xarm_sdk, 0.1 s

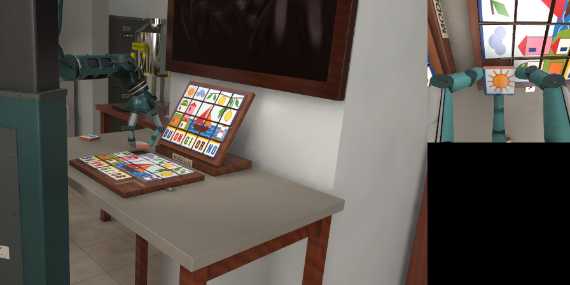R 273 -161 855, -13 1 -99, -41 91 7, 54, tips 0 -37 152, 32 19 152, -28 16 152. Base. Camera -957 -653 1195, 95 19 -24, 21 -97 6
arm.set_servo_cartesian([272.5, -161.3, 854.6, 176.2, -6.3, -155.4])
arm.set_gripper_position(313)
arm.move_thumb(0.0, -36.7, 152.4)
arm.move_index(32.3, 18.7, 152.1)
arm.move_middle(-28.2, 16.3, 151.5)
base.move(0.0, 0.0, 0.0)

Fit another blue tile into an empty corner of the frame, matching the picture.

arm.set_servo_cartesian([269.3, -165.8, 854.0, 176.6, -7.0, -155.5])
arm.set_gripper_position(228)
arm.move_thumb(0.0, -26.5, 149.7)
arm.move_index(19.1, 11.7, 148.5)
arm.move_middle(-18.6, 11.1, 148.5)
